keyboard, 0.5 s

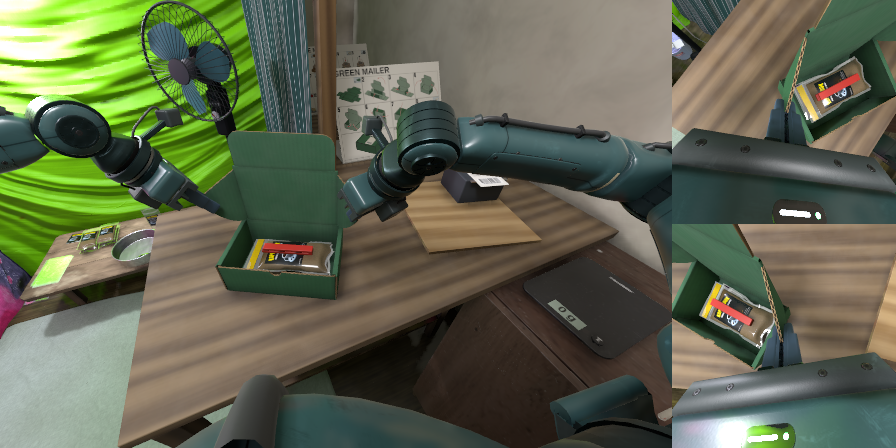R 35 291 360, -30 85 44, 82 -1 57, 2. L -234 287 381, 36 85 39, 73 1 -69, 2. Base. Head -14 41. Camera 437, 0 66 75, 100 0 0

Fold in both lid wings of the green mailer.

R> a20 r1 w5 e21 x2 L> d20 w3 q21 x2
